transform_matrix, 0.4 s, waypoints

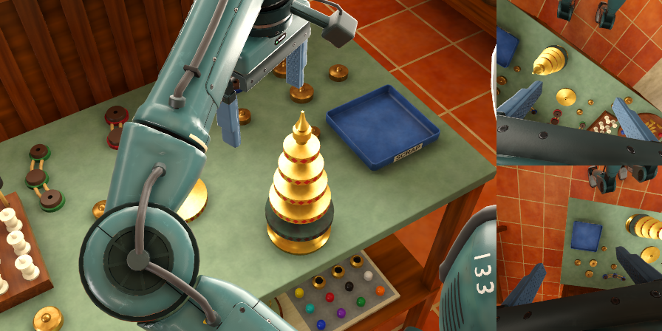R 349 -429 481, 0 0 -100, 0 100 0, 110. L 416 4 417, 0 0 -100, 0 100 0, 110. Base. Camera 107 379 891, 43 -47 -77, -78 -63 -5
right matrix: -1.000 -0.001 0.000 0.349 -0.001 1.000 0.001 -0.429 0.000 0.001 -1.000 0.481; gripper: 0.110
left matrix: -1.000 0.000 0.000 0.416 0.000 1.000 0.000 0.004 0.000 0.000 -1.000 0.417; gripper: 0.110
base: 0.000 0.000 0.000

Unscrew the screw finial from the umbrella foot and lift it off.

right matrix: -1.000 -0.001 0.000 0.350 -0.001 1.000 0.000 -0.429 0.000 0.000 -1.000 0.481
base: -0.003 -0.061 0.066
